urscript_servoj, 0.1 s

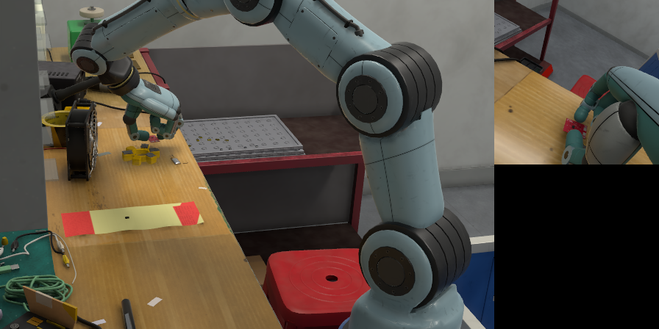R joints 56 18 37 66 -38 75 140, 522 -638 16, 1 -19 -98, -100 -6 0, 6, tips 21 37 128, 21 70 130, 7 53 77, -12 50 69, -26 49 62. Camera 783 917 690, -26 -87 -42, -96 27 5
servoj([0.9703, 0.3138, 0.6489, 1.1545, -0.6613, 1.3167, 2.4485])
rq_move(241)
set_thumb([0.021, 0.037, 0.128])
set_index([0.021, 0.070, 0.130])
set_middle([0.007, 0.053, 0.077])
set_ring([-0.012, 0.050, 0.069])
set_little([-0.026, 0.049, 0.062])

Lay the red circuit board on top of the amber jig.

servoj([0.9513, 0.2598, 0.6493, 1.1910, -0.6430, 1.3541, 2.4698])
rq_move(248)
set_thumb([0.021, 0.040, 0.126])
set_index([0.022, 0.067, 0.128])
set_middle([0.007, 0.053, 0.079])
set_ring([-0.012, 0.049, 0.070])
set_little([-0.025, 0.048, 0.064])
